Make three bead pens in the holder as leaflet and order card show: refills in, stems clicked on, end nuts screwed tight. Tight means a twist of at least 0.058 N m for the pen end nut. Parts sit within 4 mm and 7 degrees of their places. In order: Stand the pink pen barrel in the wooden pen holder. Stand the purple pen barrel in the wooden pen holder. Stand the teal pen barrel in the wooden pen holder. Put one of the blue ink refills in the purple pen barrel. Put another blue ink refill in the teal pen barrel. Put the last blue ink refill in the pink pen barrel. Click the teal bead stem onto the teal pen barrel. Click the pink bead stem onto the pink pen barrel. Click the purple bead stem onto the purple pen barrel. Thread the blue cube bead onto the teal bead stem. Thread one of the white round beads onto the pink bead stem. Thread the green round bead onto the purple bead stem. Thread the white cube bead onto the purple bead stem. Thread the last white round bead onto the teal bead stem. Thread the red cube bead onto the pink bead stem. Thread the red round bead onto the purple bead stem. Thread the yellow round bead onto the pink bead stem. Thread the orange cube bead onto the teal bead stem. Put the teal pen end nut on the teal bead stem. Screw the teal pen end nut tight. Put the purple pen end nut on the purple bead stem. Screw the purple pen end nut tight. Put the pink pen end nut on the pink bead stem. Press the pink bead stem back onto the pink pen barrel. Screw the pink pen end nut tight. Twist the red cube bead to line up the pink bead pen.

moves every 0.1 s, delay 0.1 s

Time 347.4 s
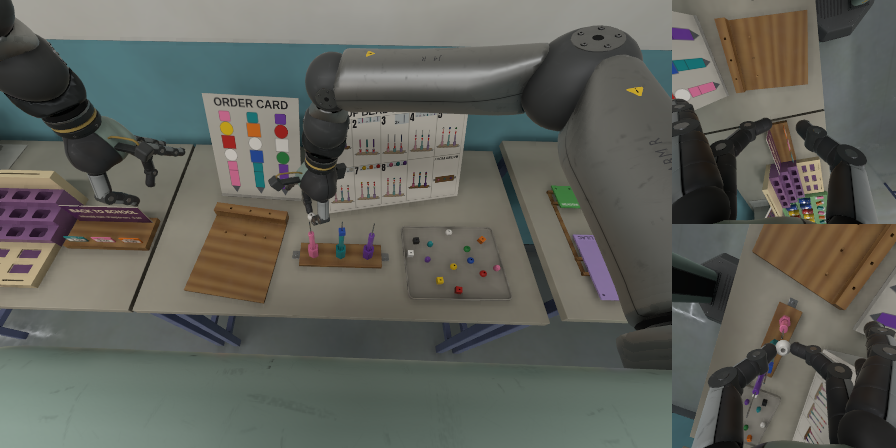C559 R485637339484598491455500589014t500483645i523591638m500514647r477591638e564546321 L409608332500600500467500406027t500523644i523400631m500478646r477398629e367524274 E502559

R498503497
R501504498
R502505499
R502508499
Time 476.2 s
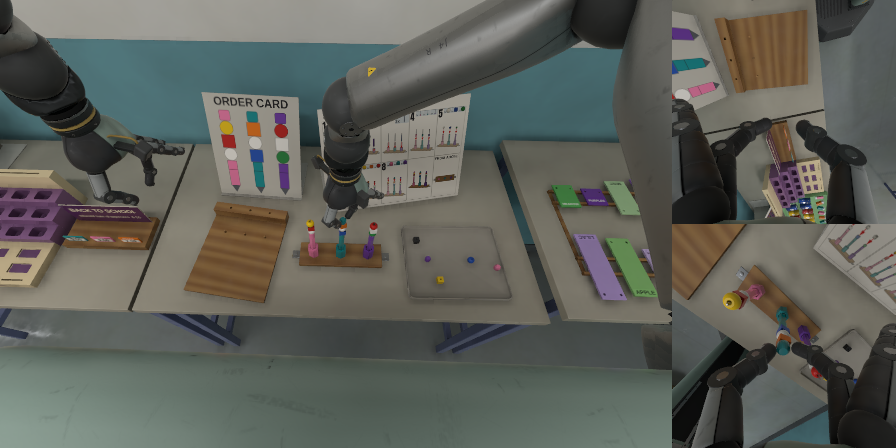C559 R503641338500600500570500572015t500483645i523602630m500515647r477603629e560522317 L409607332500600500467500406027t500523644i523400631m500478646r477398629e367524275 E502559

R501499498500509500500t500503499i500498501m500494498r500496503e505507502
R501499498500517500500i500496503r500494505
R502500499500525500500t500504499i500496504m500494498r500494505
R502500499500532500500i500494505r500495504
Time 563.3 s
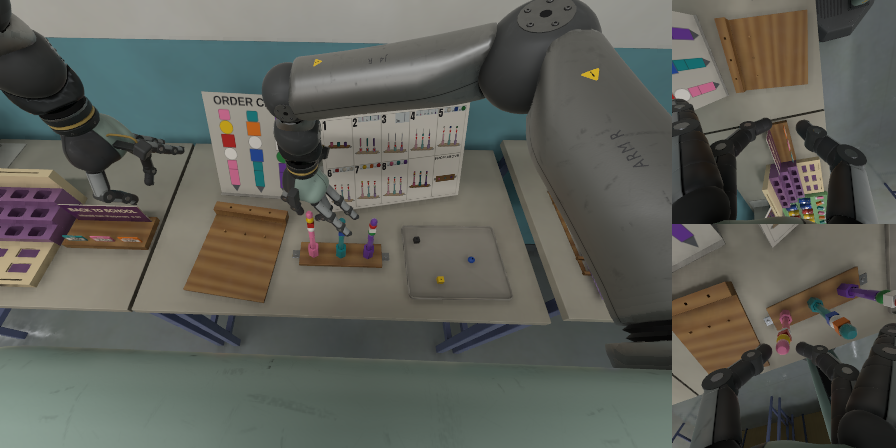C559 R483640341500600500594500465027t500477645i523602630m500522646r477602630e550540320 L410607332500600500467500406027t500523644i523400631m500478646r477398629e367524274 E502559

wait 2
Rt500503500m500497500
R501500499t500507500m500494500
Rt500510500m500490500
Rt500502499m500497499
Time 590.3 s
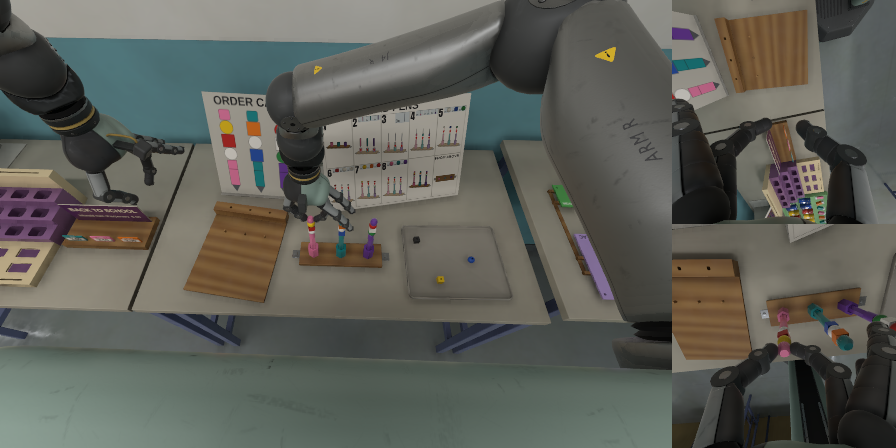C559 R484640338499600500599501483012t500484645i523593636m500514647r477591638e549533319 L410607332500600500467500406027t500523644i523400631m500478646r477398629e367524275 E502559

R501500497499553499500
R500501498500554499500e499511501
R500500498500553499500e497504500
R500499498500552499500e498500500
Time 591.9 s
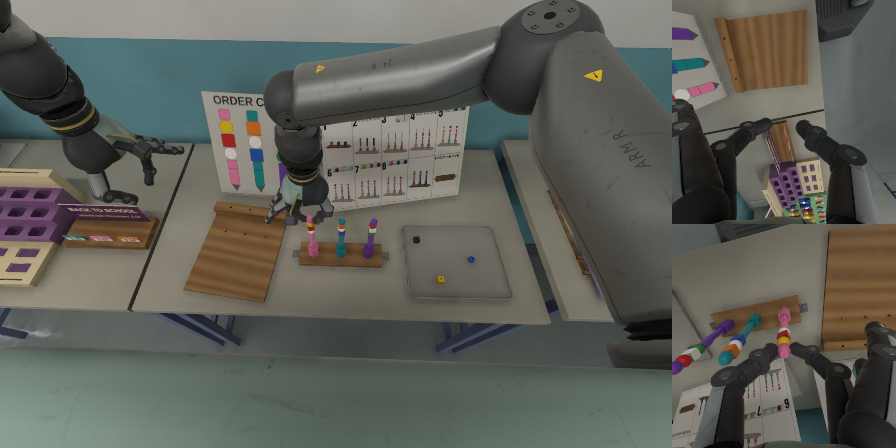C559 R484640338500600500401500515011t500485645i523591637m500514647r477590638e551540320 L409607332500600500467500406027t500523644i523400631m500478646r477398629e367524275 E502559

R501499499500553500500e499498500
R502499499500551500500e500501500
R502499499500544499500
R502500498500535499500
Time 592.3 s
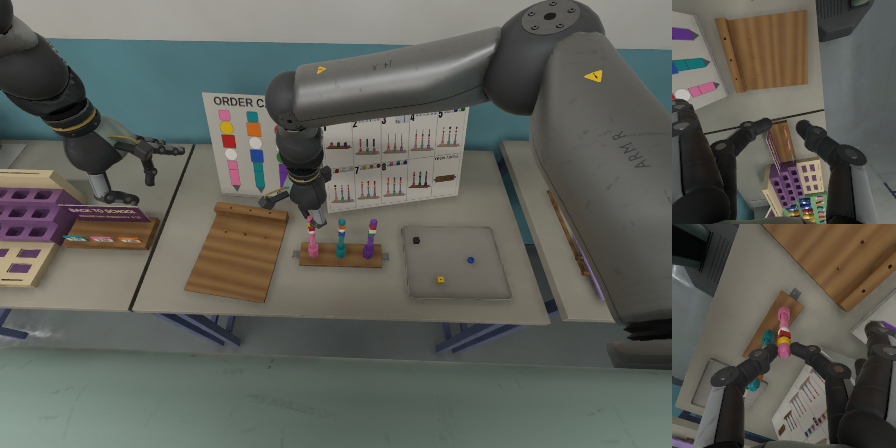C559 R484641338500600500447500585011t500485645i523591637m500514647r477590638e551540320 L410607332500600500467500406027t500523644i523400631m500478646r477398629e367524275 E502559

R501499499500519500500
R501499499500506500500
hold
hold
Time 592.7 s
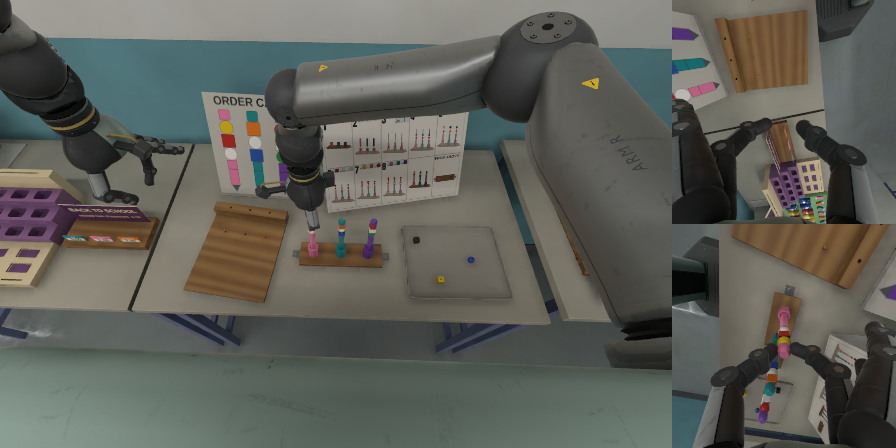C559 R484640338500600500470500595011t500485645i523591637m500514647r477590638e552543320 L410607332500600500467500406027t500523644i523400631m500478646r477398629e367524274 E502559

R501499499500498500500t500503499m500496499
R501499499500497500500t500501500m500499500
R501499499501494500500t500499500m500501500
R501499499501490501500
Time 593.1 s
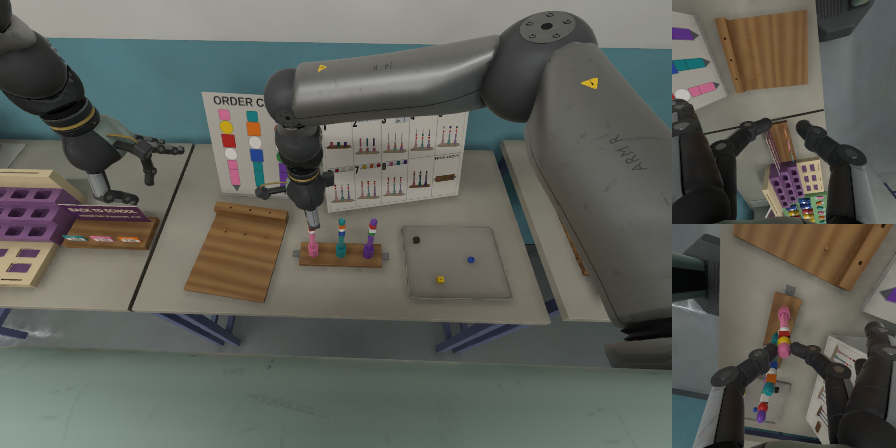C559 R484640338500600500467500594012t500484645i523591637m500514647r477590638e551543320 L410607332500600500467500406027t500523644i523400631m500478646r477398629e367524274 E502559

R501499498500483501500t500499500m500501500
R501499498500475500500t500499500m500501500
R500499499500463500500t500497500m500503500e492487498
R500499499500452501500t500495500i500504498m500505500r500504498
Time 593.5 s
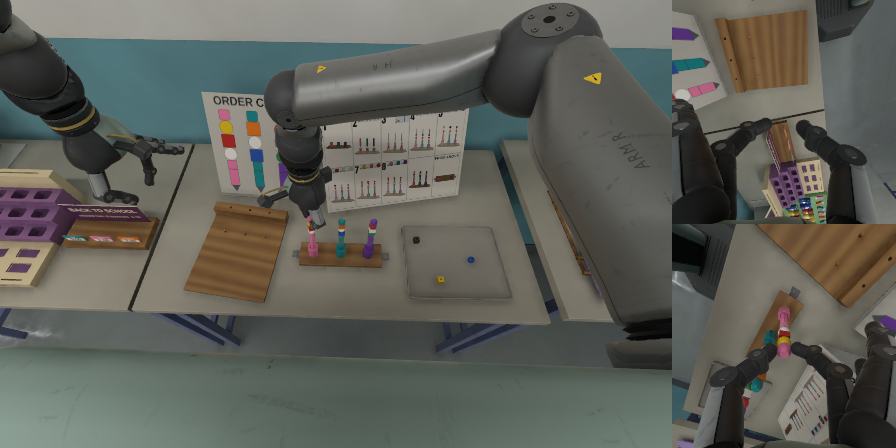C559 R484640338500600500439500579015t500483646i523591637m500516647r477590638e551541320 L409607332500600500467500406027t500523644i523400631m500478646r477398629e367524274 E502559

R500498498500448501500i500507495r500508495
R500498498500447501500i500508494r500509494e491483496
R501499499500448501500t500499499i500506495r500506495
R501499499501447501500i500505496r500504497
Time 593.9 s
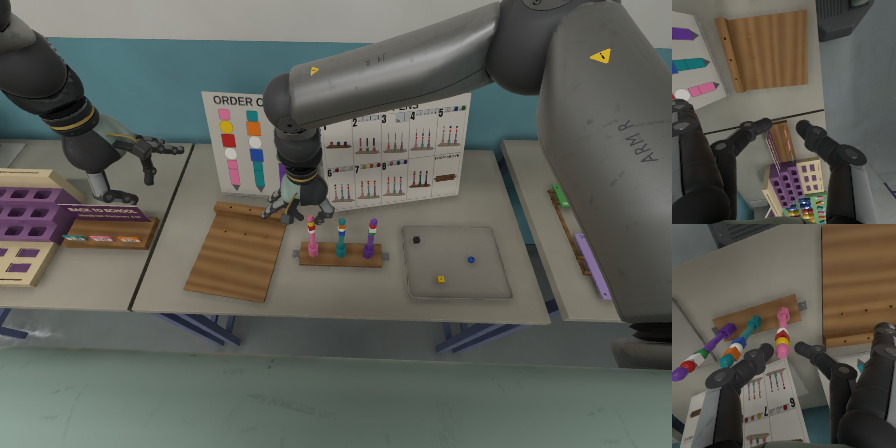C559 R483640338500600500401500513024t500479646i523599633m500520647r477600632e548533319 L410607332500600500467500406027t500523644i523400631m500478646r477398629e367524274 E502559

R500498498501446501500r500503497
R501498498500448501500e489485495
R501498499500447501500e491489496
R501499498501448501500
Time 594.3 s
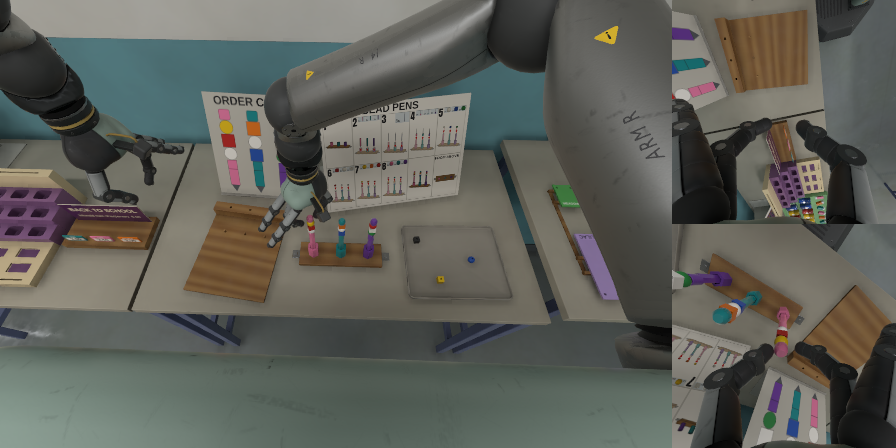C559 R484640338500600500422500437024t500479645i523603629m500520647r477602629e545527317 L410607332500600500467500406027t500523644i523400631m500478646r477398629e367524275 E502559

R502500498501447500500e497499499
R502499499500447500500e500504501
R501499499500447501500e499501500
R501499499500447501500e498501500
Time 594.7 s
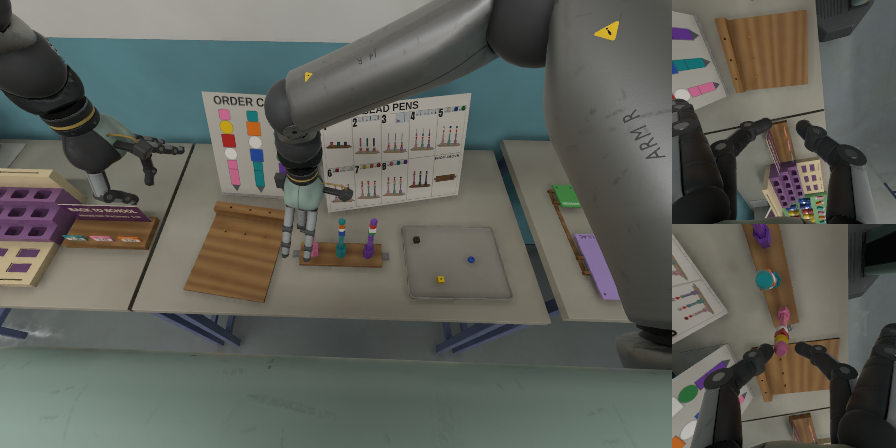C559 R484640338500600500491500400024t500479645i523602629m500520647r477603629e544525316 L410607332500600500467500406027t500523644i523400631m500478646r477398629e367524275 E502559

R501499499501447500500e499504501
R501499499501447501500e499501500
R502499499500448501500e499501500
R502499499500447500500e499501500
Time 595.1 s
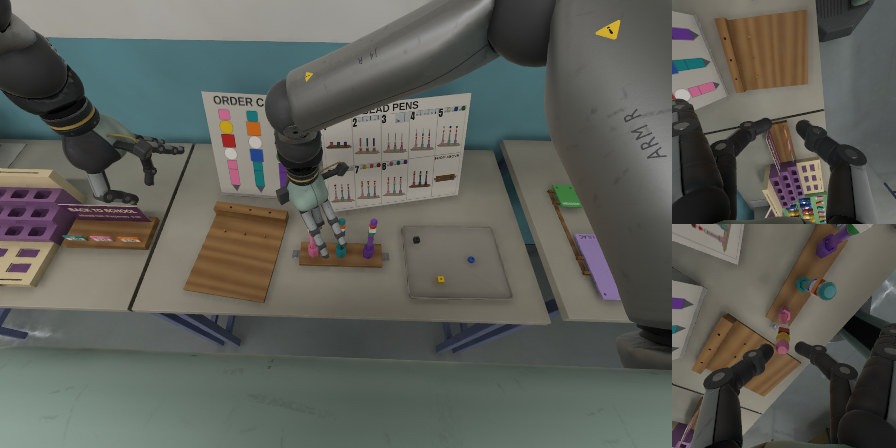C559 R484640338500600500557500418024t500479645i523602629m500520647r477603629e544525316 L410607332500600500467500406027t500523644i523400631m500478646r477398629e367524275 E502559

R501499499500447501500e498501500
R501499499501447501500e498501500
R501499500501447501500e498502500
R501499499500446500500e498502500
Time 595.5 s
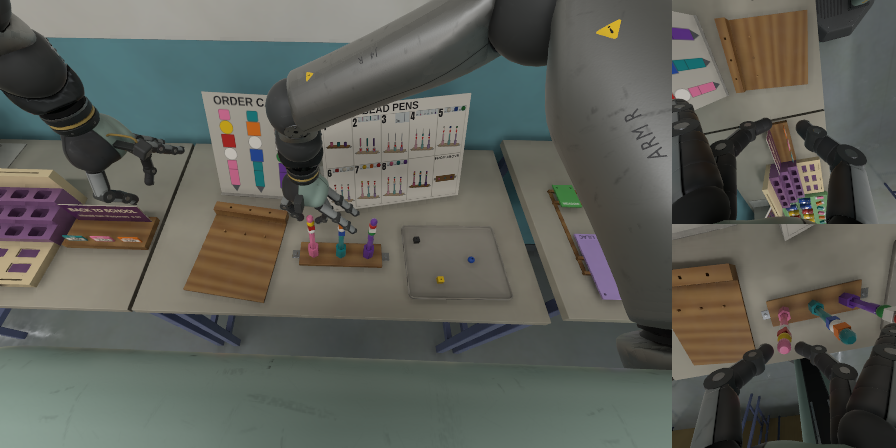C559 R484640338500600500600500494024t500479645i523602629m500520647r477603629e544525316 L410607332500600500467500406027t500523644i523400631m500478646r477398629e367524275 E502559

R501499499500447500500e498502500
R501499499500447501500e499503501
R500499499501447501500
R500499499501449501500
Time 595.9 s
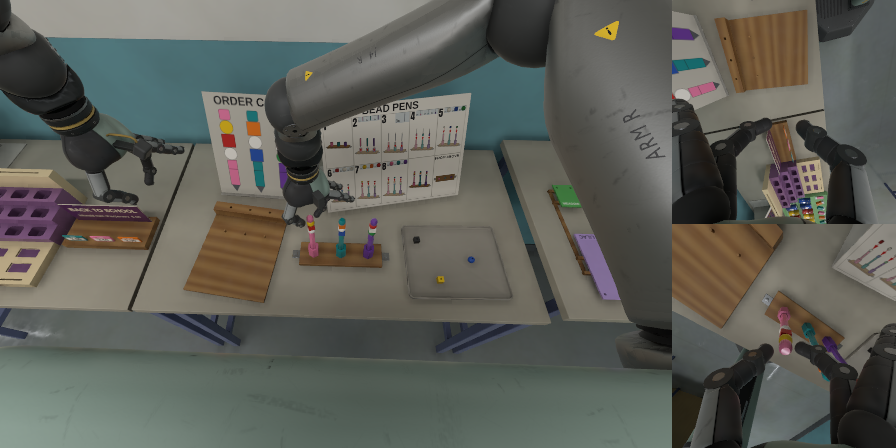C559 R484640338500600500580500561024t500479645i523602629m500520647r477603629e544525316 L410607332500600500467500406027t500523644i523400631m500478646r477398629e367524275 E502559

R501499499500456501500
R500499499500466501500
R501499499500481500500
R502499499500494500500
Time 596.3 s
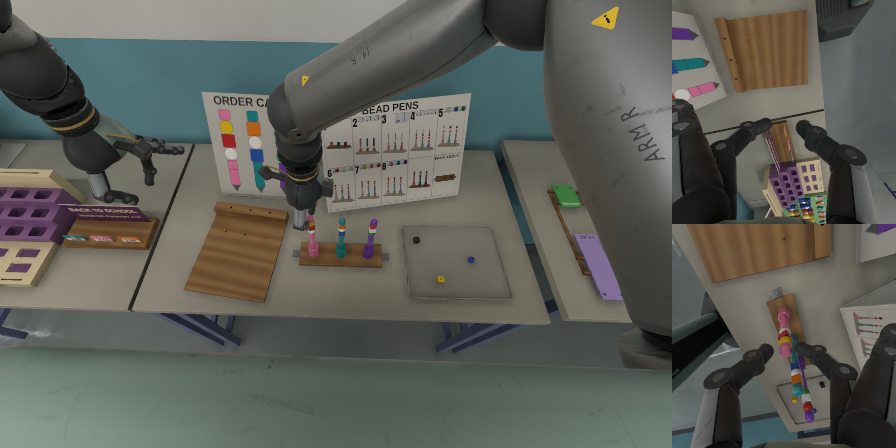C559 R484640338500600500522500597024t500479645i523602629m500520647r477603629e540520314 L410607332500600500467500406027t500523644i523400631m500478646r477398629e367524275 E502559

hold
R501499499
hold
hold
hold
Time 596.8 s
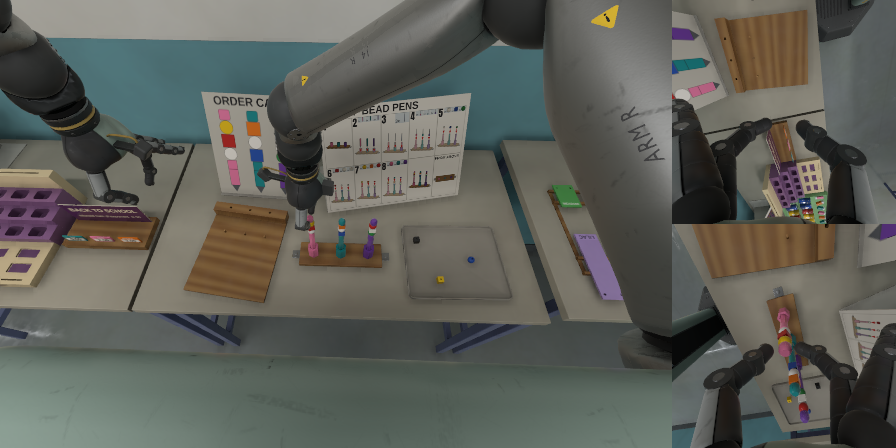C559 R484640338500600500520500598024t500479645i523602629m500520647r477603629e540520314 L410607332500600500467500406027t500523644i523400631m500478646r477398629e367524275 E502559

R500499498
hold
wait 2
R502499500t500503500m500495499
R503499501t500504500m500494499
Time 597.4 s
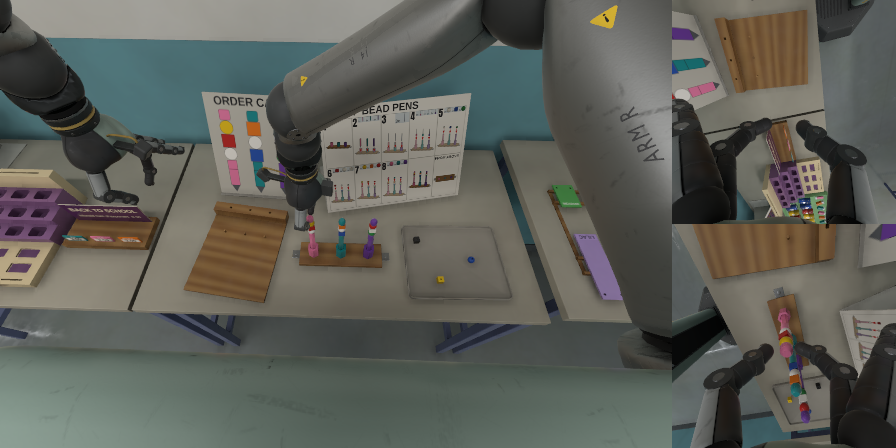C559 R483640338500600500521500598024t500479645i523602629m500520647r477603629e540520314 L410607332500600500467500406027t500523644i523400631m500478646r477398629e367524275 E502559

R503499501t500504500
Rt500504500m500495500
R501500499500503500500t500504500m500496500
R501500499500509500500t500504500m500496500
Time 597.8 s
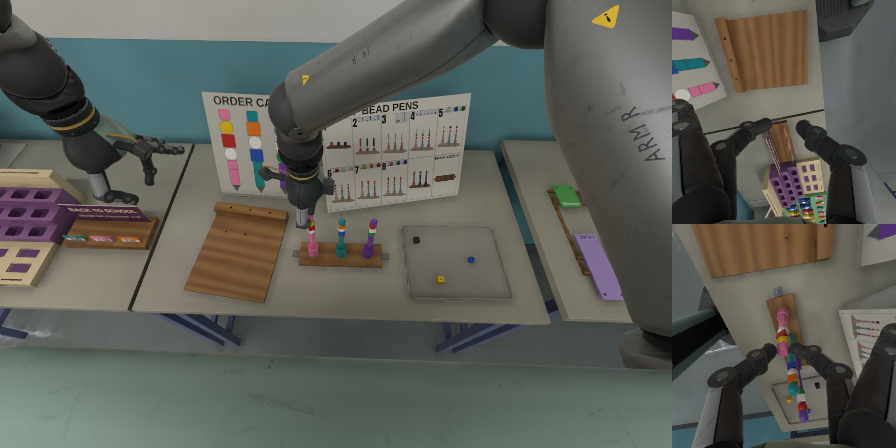C559 R484640339500600500521500598014t500482645i523602629m500515646r477603629e540520314 L410607332500600500467500406027t500523644i523400631m500478646r477398629e367524275 E502559

R501499499500517500500t500502499m500496498r500498502
R502499499500526500500i500497503m500495498r500495504
R502500498500537499500t500503499i500496504m500493498r500494505
R502500498500547499500t500504499i500495504m500494498r500494505
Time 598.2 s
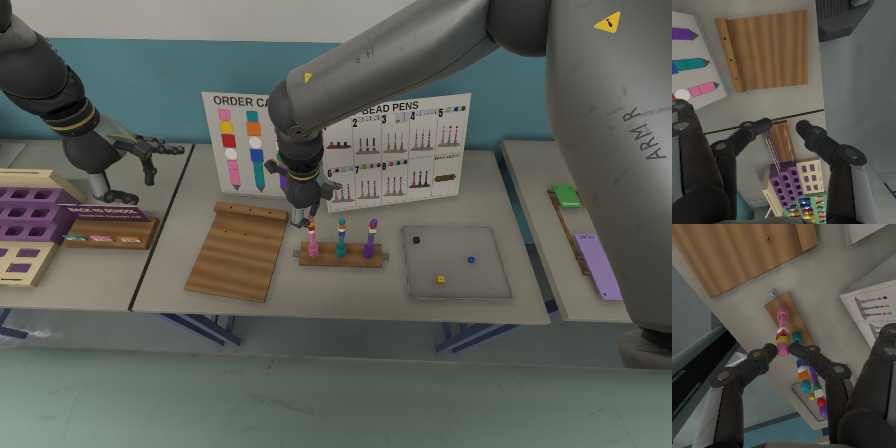C559 R484640339500600500551500586012t500483645i523601631m500513646r477600631e542522315 L410607332500600500467500406027t500523644i523400631m500478646r477398629e367524275 E502559

R502500498500552499500r500494504
R502500498500552499500m500495498r500494504
R501500498500553500500
R501500498500553500500
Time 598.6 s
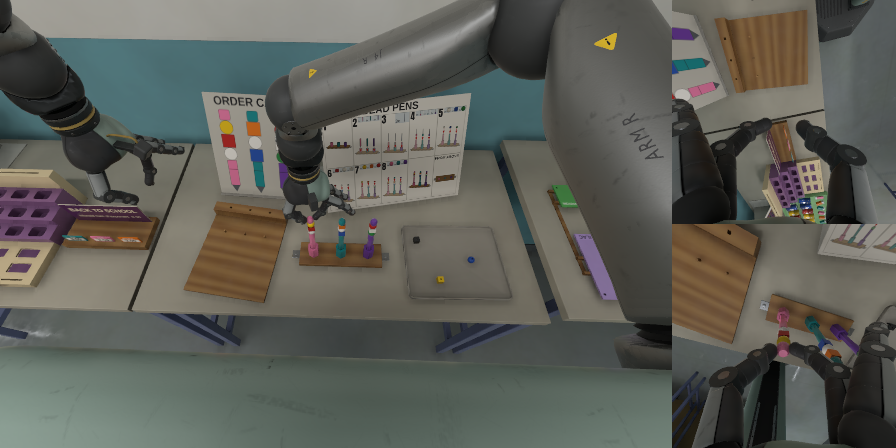C559 R484640338500600500594500535012t500483645i523594637m500513646r477593636e546529318 L410607332500600500467500406027t500523644i523400631m500478646r477398629e367524275 E502559

R502501498500553499500i500503498r500499501
R502501497500552499500
R501500497500553499500
R501500498500553499500
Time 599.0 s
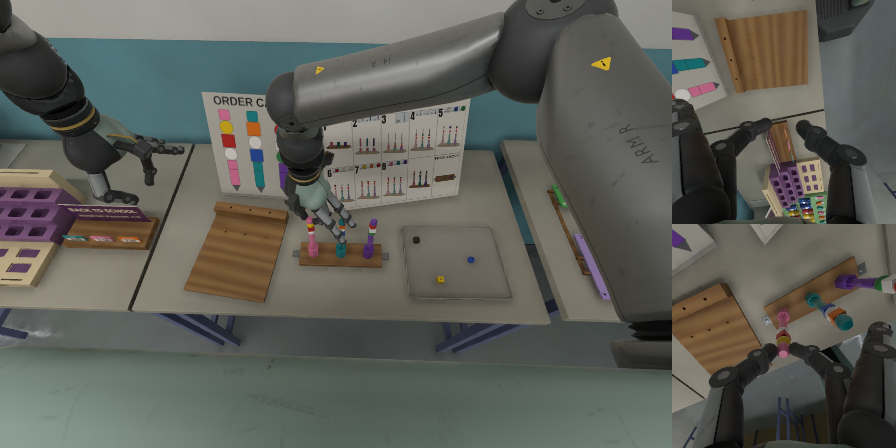C559 R484640338500600500586501448011t500484645i523595636m500513646r477591638e550536320 L410607332500600500467500406027t500523644i523400631m500478646r477398629e367524275 E502559

R501500499500553499500e500508501
R501500499500554499500e498501500
R500500498500553499500e495497499
R500500498500553500500
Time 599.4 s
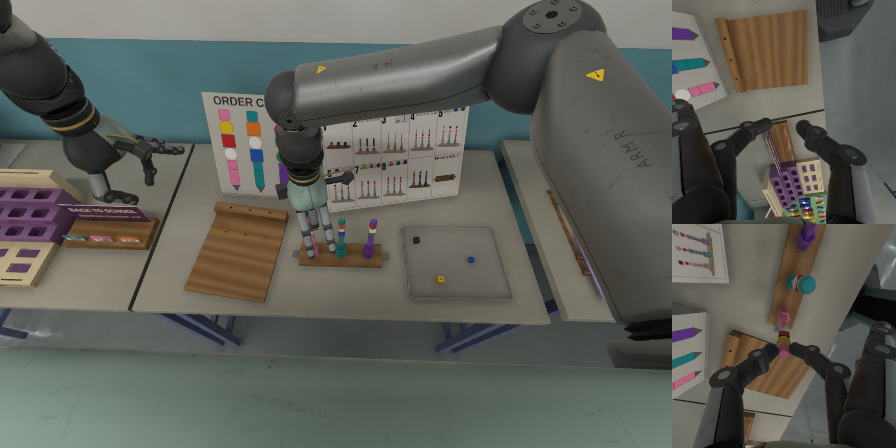C559 R484640338500600500533500405011t500484645i523596635m500513646r477591638e551540320 L410607332500600500467500406027t500523644i523400631m500478646r477398629e367524275 E502559

R500500499500553500500e498503500
R501500500500553499500e497499500
R501499500500552499500e498500500
R501500499500552500500e499502500
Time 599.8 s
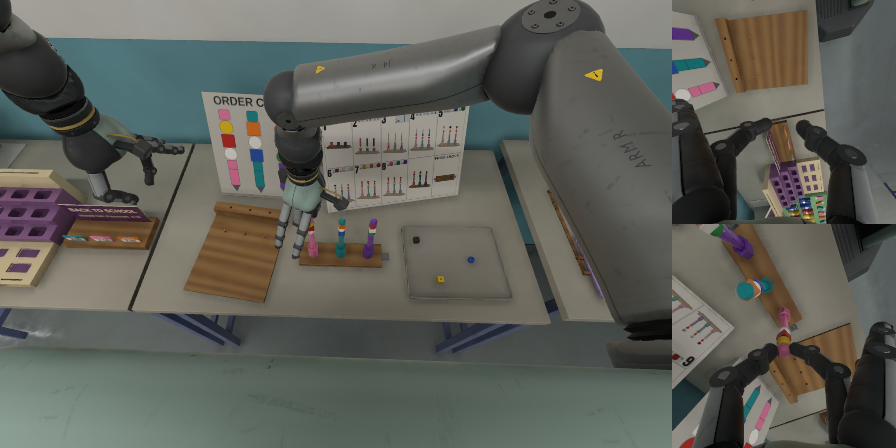C559 R484641338500600500446500416011t500484645i523596635m500513646r477591638e551540320 L410607332500600500467500406027t500523644i523400631m500478646r477398629e367524275 E502559

R501500499500552500500e499502500
R501499499500552499500e495498499
R501500499500554499500e498501500
R501500499500553499500e497503500
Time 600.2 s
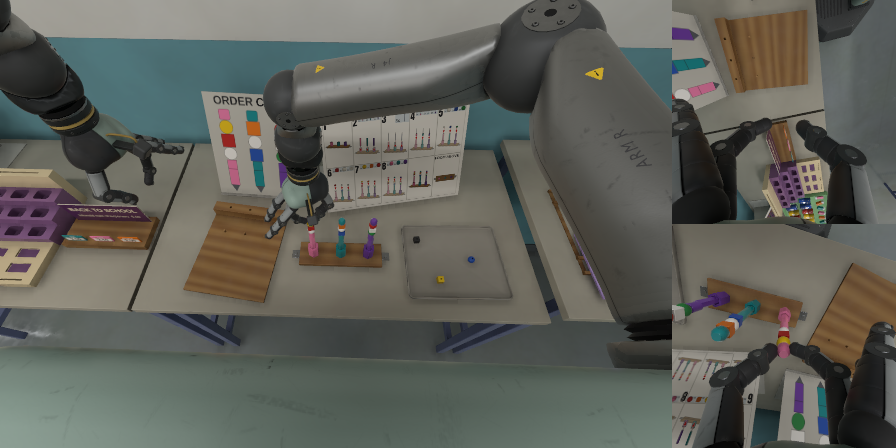C559 R484640338500600500402500480011t500484645i523596635m500513646r477591638e550539320 L409607332500600500467500406027t500523644i523400631m500478646r477398629e367523275 E502559

R501500499500552500500e499501500
R501500499500553500500e500499500
R502499500500552499500e499499500
R502499499500552499500e498503500
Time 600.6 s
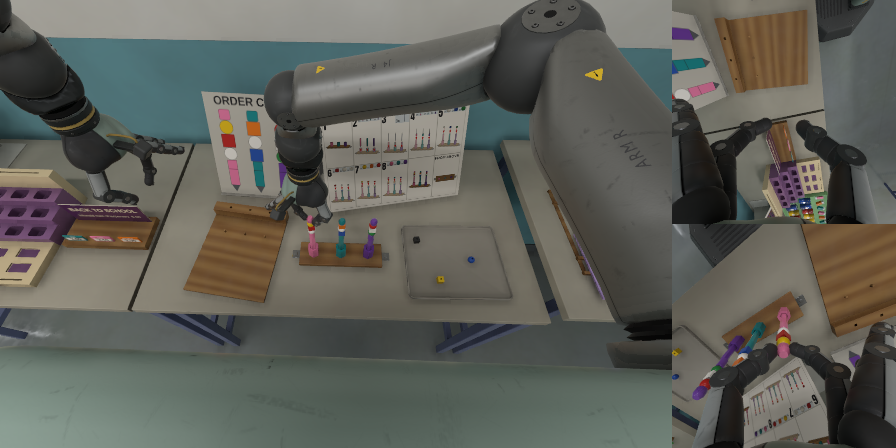C559 R484640338500600500417500556011t500484645i523596635m500513646r477591638e551540320 L410607332500600500467500406027t500523644i523400631m500478646r477398629e367524275 E502559

R501500499500545500500
R501500499500534500500e502507501
R502500499500519500500
R502500499500506500500
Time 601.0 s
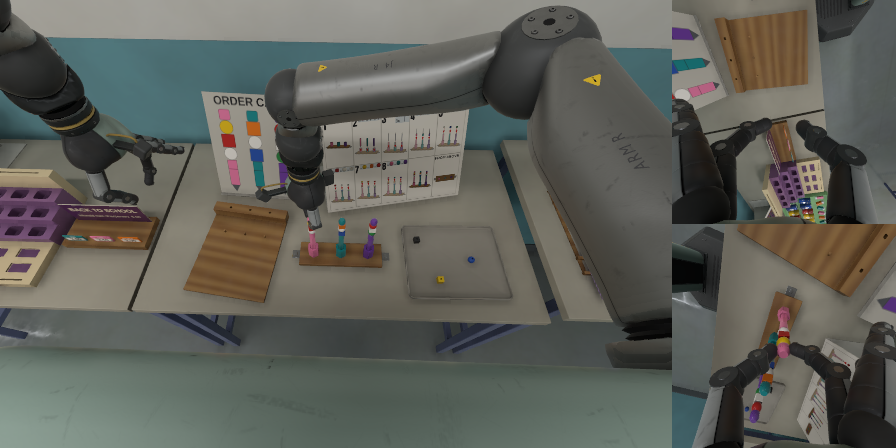C559 R484640338500600500464500593011t500484645i523596635m500513646r477591638e551542320 L410607332500600500467500406027t500523644i523400631m500478646r477398629e367524275 E502559

hold
hold
R501499499500498500500t500502499m500498499
R501499499500497500500t500500501m500499500
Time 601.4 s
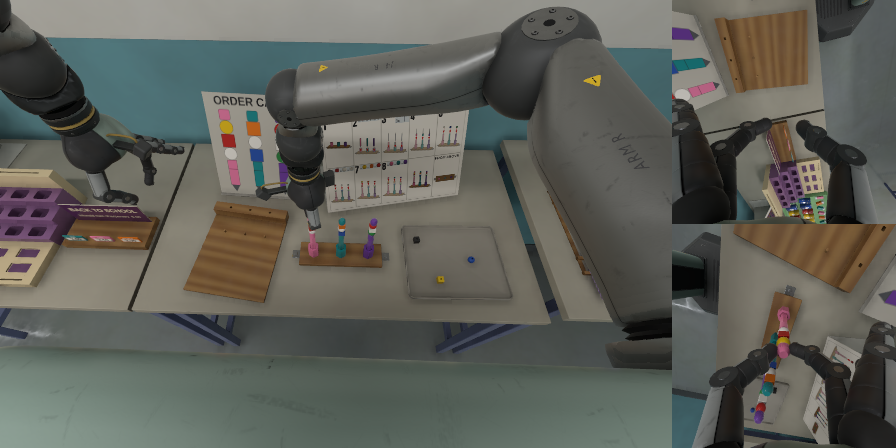C559 R484640338500600500466500594011t500484645i523596635m500513646r477591638e552542320 L410607332500600500467500406027t500523644i523400631m500478646r477398629e367524275 E502559

R501500499500494500500t500499500m500501500
R501500499500491500500t500499500
R501499498501483500500t500499500m500501500
R500498498501474500500t500498500m500502500
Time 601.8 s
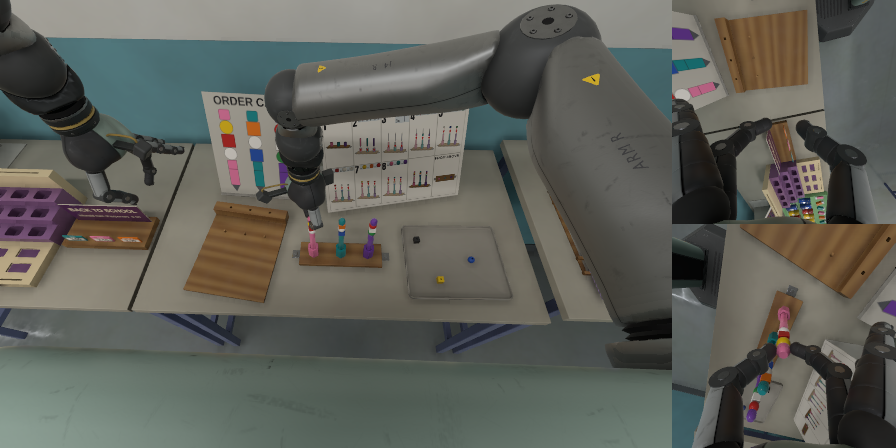C559 R484641338500600500454500589014t500483645i523596635m500514646r477591638e551542320 L410607332500600500467500406027t500523644i523400631m500478646r477398629e367524275 E502559

R500498499500462501500t500496500m500504500
R500499499500451501500m500504500r500501499e491484497
R500499498500447501500i500504497m500504500r500506496
R500498498500445501500i500505496r500509494
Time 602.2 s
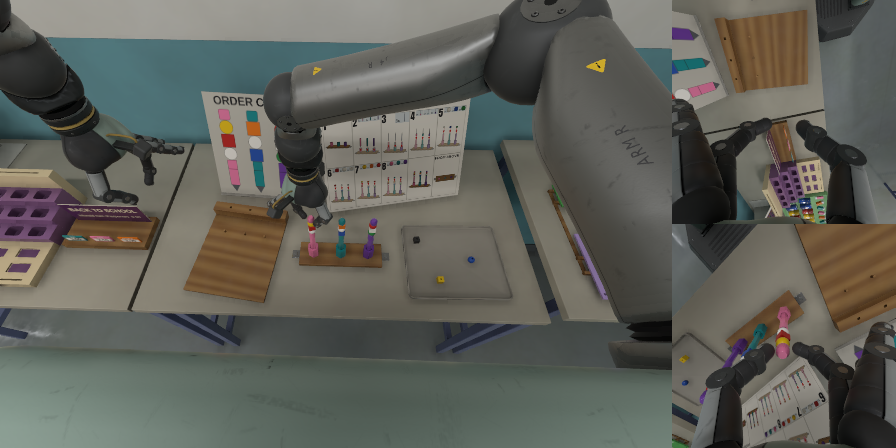C559 R483641338500600500411500545021t500479645i523596635m500518647r477592637e549537319 L409607332500600500467500406027t500523644i523400631m500478646r477398629e367524274 E502559

R500498498500446501500r500508494
R500498498500445501500i500504496r500505496e489484495
R501499498500445501500i500503497r500503497
R501499499501447501500i500503497
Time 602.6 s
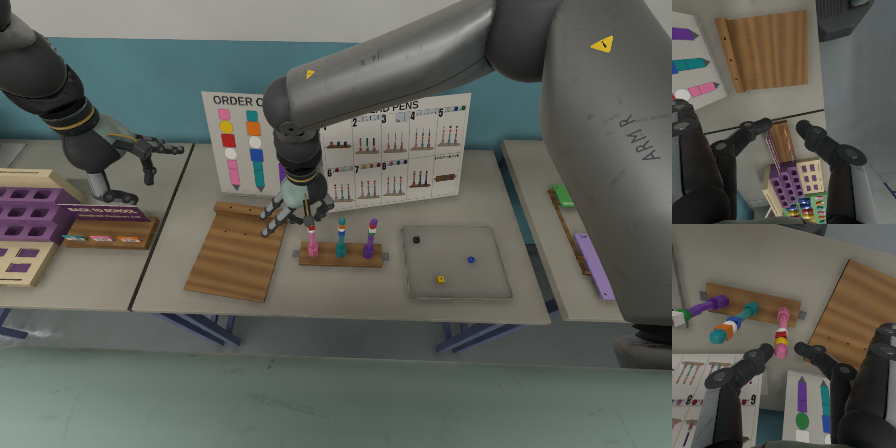C559 R483640338500600500403500475023t500479645i523600632m500520647r477600632e546530318 L410607332500600500467500406027t500523644i523400631m500478646r477398629e367524274 E502559

R501499499501446501500e493493497
R501499498500445501500r500504497e496498499
R502499498500445501500e498500500
R501499499500446501500i500504496r500502498e498501500
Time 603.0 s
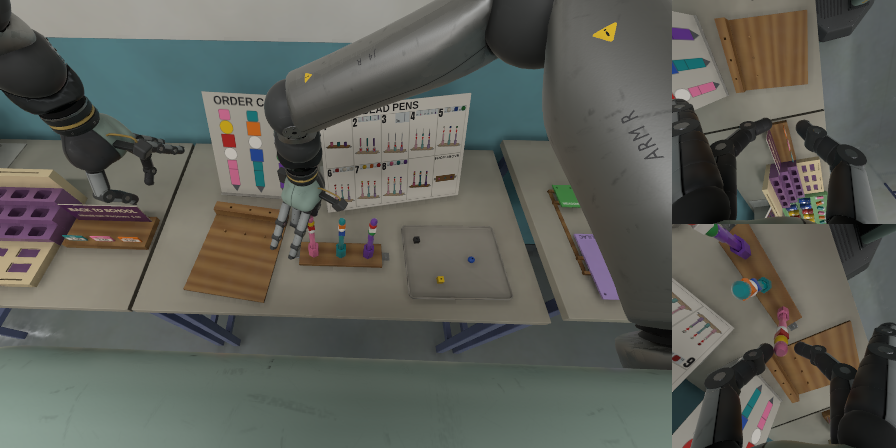C559 R484641338500600500461500408023t500479645i523600632m500520647r477601630e544526316 L410607332500600500467500406027t500523644i523400631m500478646r477398629e367524275 E502559

R501499499500446500500e499505501
R501499499501446500500
R502499499501446501500e498498499
R502499498500446501500e501503501
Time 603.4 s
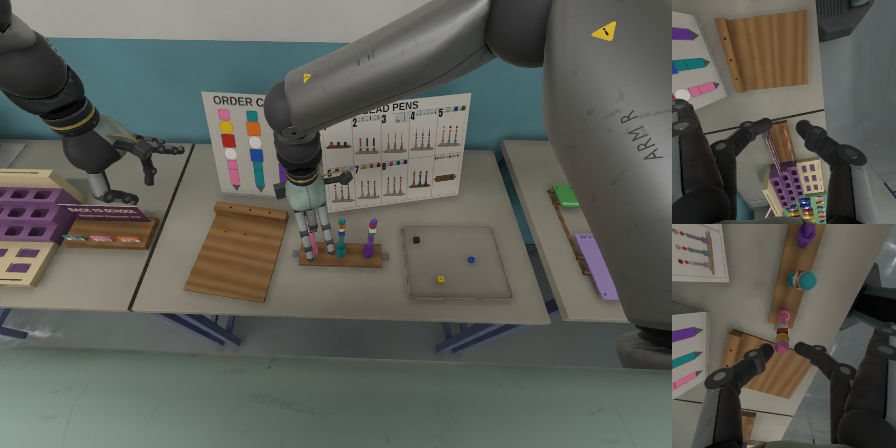C559 R484641338500600501541500409023t500479645i523600632m500520647r477603629e543525316 L410607332500600500467500406027t500523644i523400631m500478646r477398629e367524274 E502559

R502499499500446501500e501506502
R501499500500445501500e497501500
R501500499500446501500e497499499
R501499499501446501500e498502500
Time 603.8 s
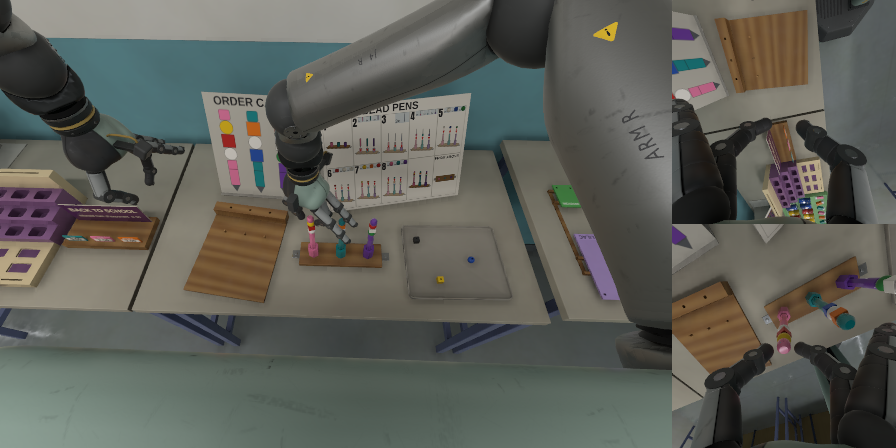C559 R484641338500600500595500468023t500479645i523600632m500520647r477603629e544525316 L410607332500600500467500406027t500523644i523400631m500478646r477398629e367524275 E502559

R501499499501446500500e498502500
R501499499500445500500e498502500
R501499499500446501500e499504501
R500499499500446501500
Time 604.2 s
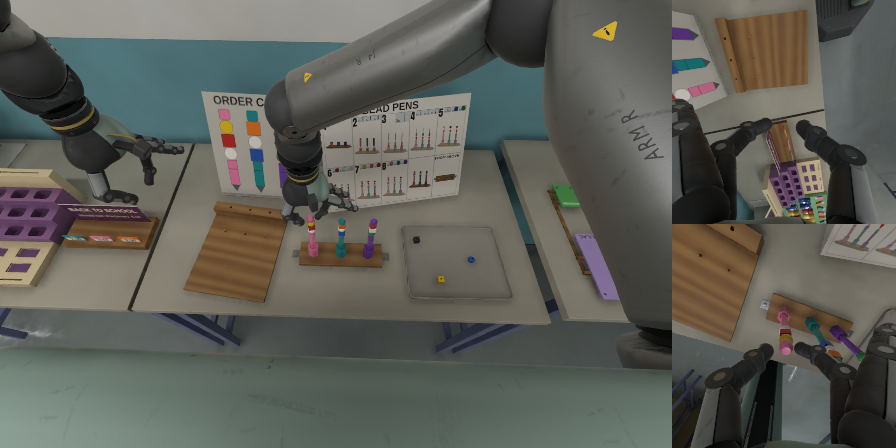C559 R484640338500600500588500548023t500479645i523600632m500520647r477603629e544525316 L410607332500600500467500406027t500523644i523400631m500478646r477398629e367524275 E502559

R500499499500445501500
R500498499501447501500
R500498499501455501500
R501499500500465500500
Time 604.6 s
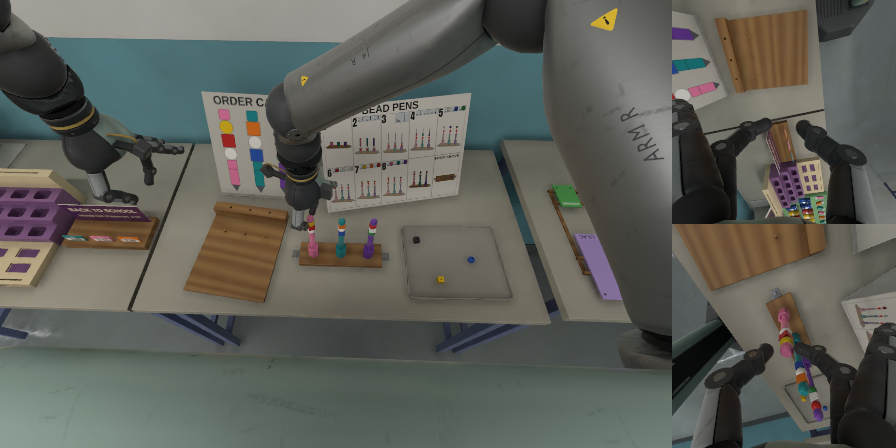C559 R484640338500600500527500596023t500479645i523600632m500520647r477603629e541521314 L410607332500600500467500406027t500523644i523400631m500478646r477398629e367524275 E502559

R501499499500481500500
R501499499
hold
R502499499500500500500
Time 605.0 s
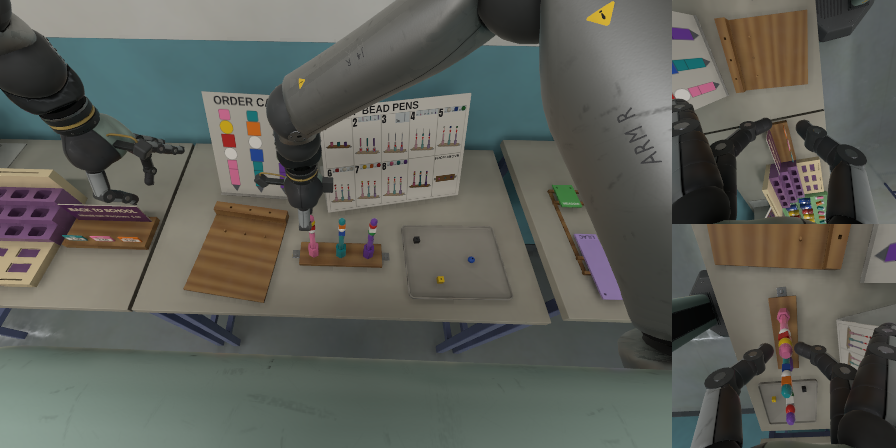C559 R484640338500600500503500600023t500479645i523600632m500520647r477603629e538518313 L410607332500600500467500406027t500523644i523400631m500478646r477398629e367524275 E502559

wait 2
R502499500t500503500i500503497m500498500
R504499501t500506500m500495500
hold
R502499500500501500500t500506500i500503497m500495500
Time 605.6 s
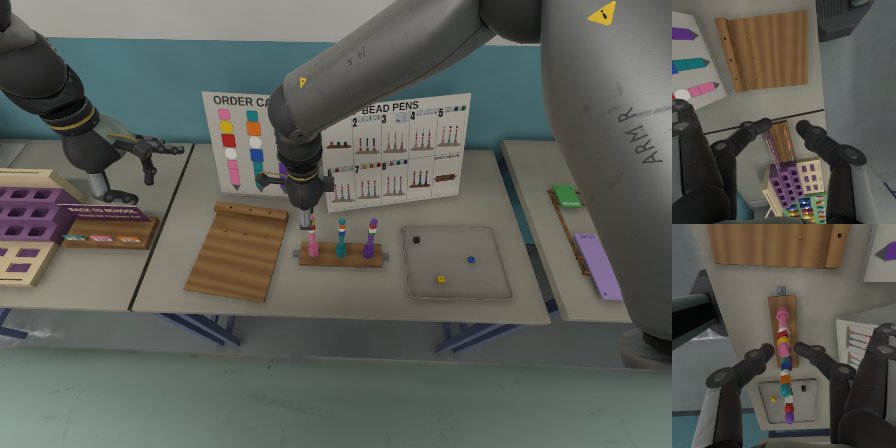C559 R484640338500600500503500600021t500480645i523600632m500519647r477603629e539518313 L410607332500600500467500406027t500523644i523400631m500478646r477398629e367524275 E502559

R501499499500504500500t500505500m500495500
R501500498500508500500t500503499i500503497m500497499r500499501
R502500499500517500500t500503498i500501499m500495498r500495504
R501500499500526500500t500505498i500499500m500493497r500494505
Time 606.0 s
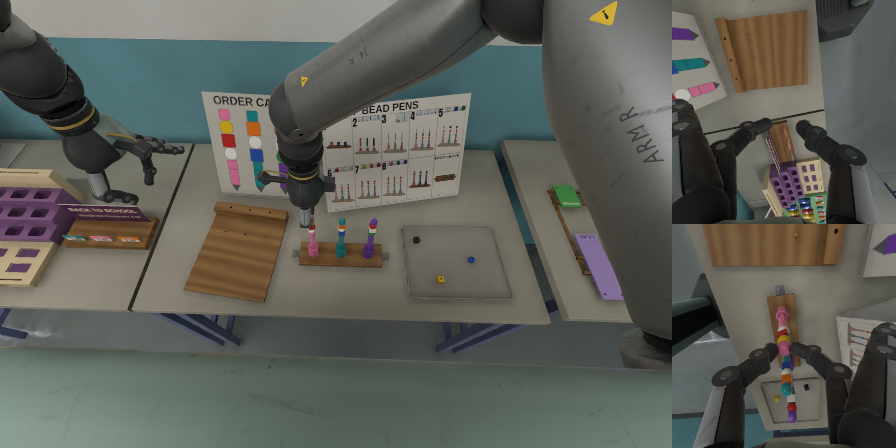C559 R485640339500600500509500600012t500485646i523599633m500515647r477602629e539519313 L410607332500600500467500406027t500523644i523400631m500478646r477398629e367524275 E502559

R501500498500537500500i500499501m500493498r500494505
R502500498500547500500r500494505
R502500498500552500500
R501500498500552499500
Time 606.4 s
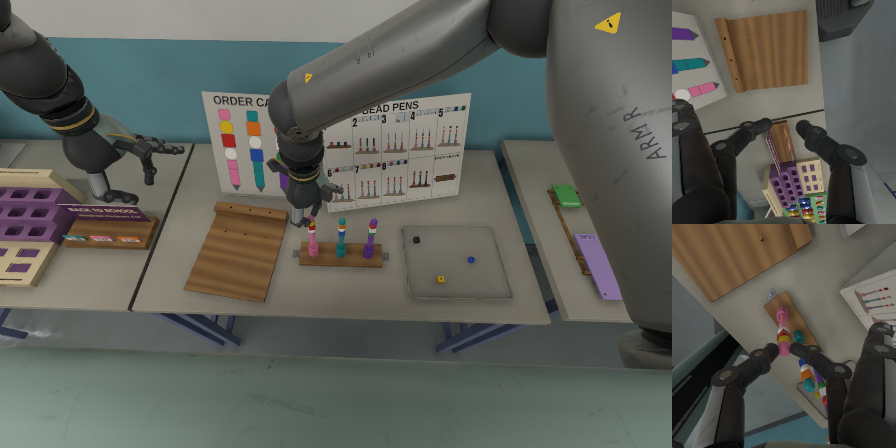C559 R485640339500600500559500581011t500485645i523596635m500514647r477596635e543523316 L410607332500600500467500406027t500523644i523400631m500478646r477398629e367524275 E502559

R501500498500552499500i500499500r500499500
R501500497500553499500
R501501497500553499500
R500501498500551500500i500496503r500498501
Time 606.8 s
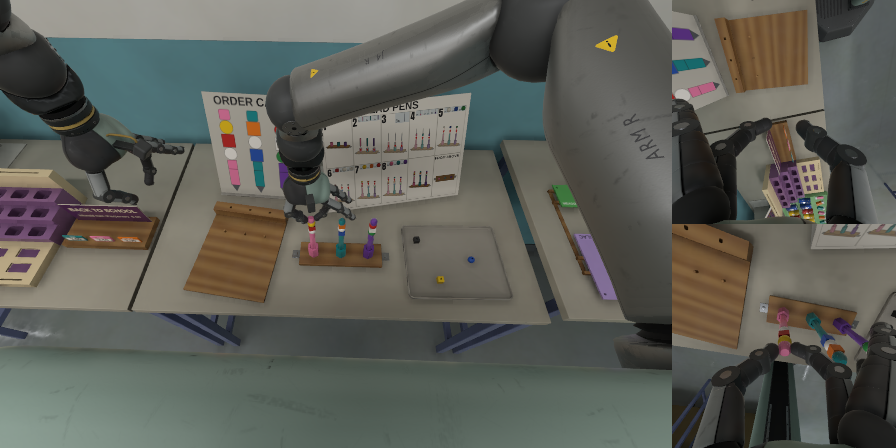C559 R484640338500600500599500514011t500485645i523595635m500515647r477592637e547531318 L410607332500600500467500406027t500523644i523400631m500478646r477398629e367524275 E502559

R500500498500551500500
R501500498500551499500
R501501498500551499500
R500501498500551499500e500507501
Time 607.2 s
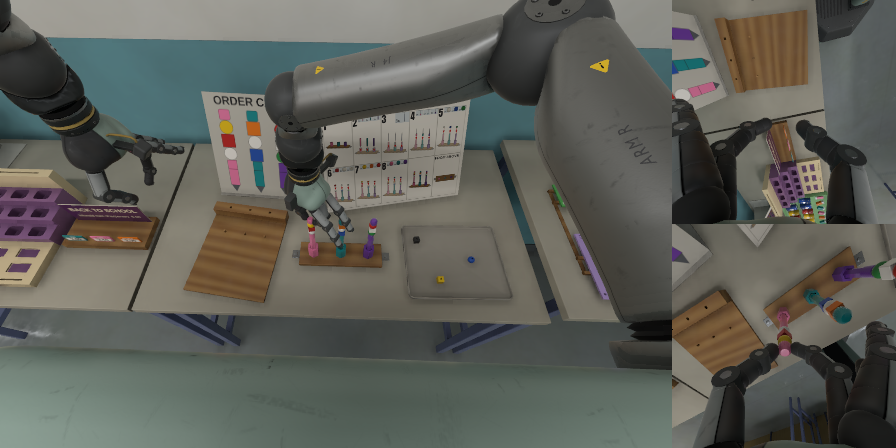C559 R484640338500600500585500448011t500486645i523592637m500515647r477591638e550538320 L410607332500600500467500406027t500523644i523400631m500478646r477398629e367524275 E502559

R500500498500552500500e498504500
R500500498500552500500e498501500
R501500499500552499500e498500500
R501500499500552499500e495498499
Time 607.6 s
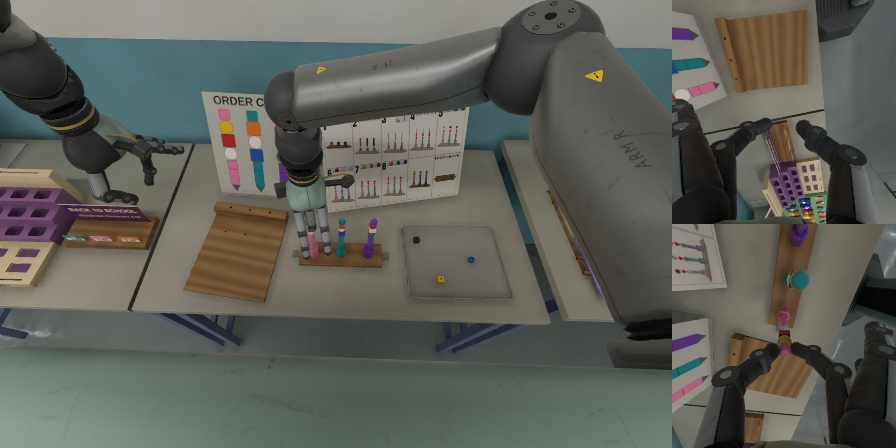C559 R483641338500600500515500401011t500486645i523591638m500514647r477591638e551540320 L410607332500600500467500406027t500523644i523400631m500478646r477398629e367524275 E502559

R501500499500553499500
R500499499500551500500e498503500
R501500499500552500500e498499500
R501500499500552499500e498499500
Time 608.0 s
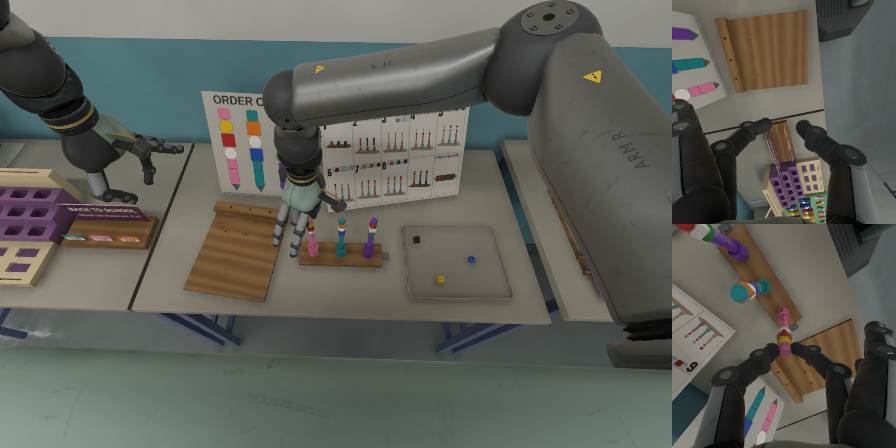C559 R483640338500600500440500420011t500486645i523591638m500514647r477591638e551540320 L410607332500600500467500406027t500523644i523400631m500478646r477398629e367524275 E502559

R501500499500552499500e498502500
R501499499500551499500e499501500
R501499500500552500500e496498499
R501500500500550500500
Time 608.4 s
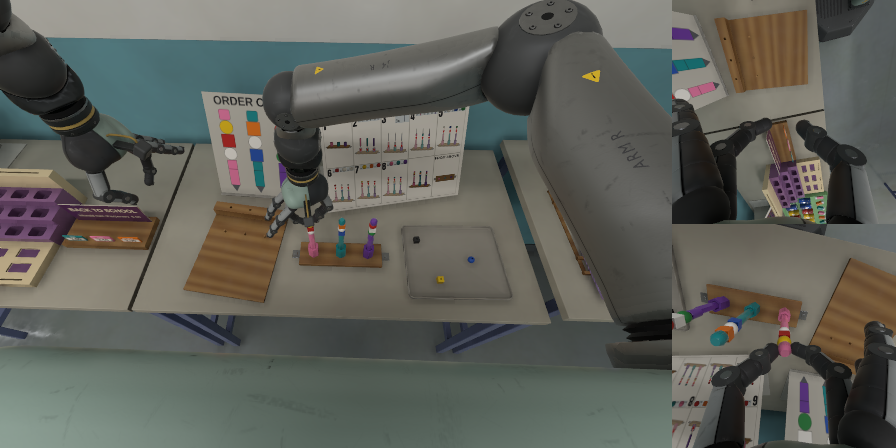C559 R483641338500600500401500486011t500486645i523591638m500514647r477591638e550540320 L410607332500600500467500406027t500523644i523400631m500478646r477398629e367524275 E502559

R501499499500543499500e497503500
R501499499500534499500e497497500
R501499499501519500500
hold
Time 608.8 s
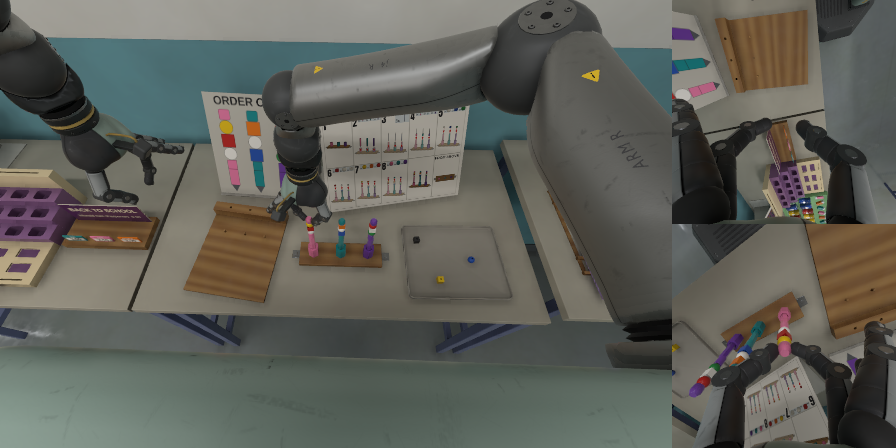C559 R483641338500600500410500544011t500486645i523591638m500514647r477591638e550540320 L410607332500600500467500406027t500523644i523400631m500478646r477398629e367523275 E502559

R501500499500501500500
hold
hold
R501499499500498500500t500503499m500495498
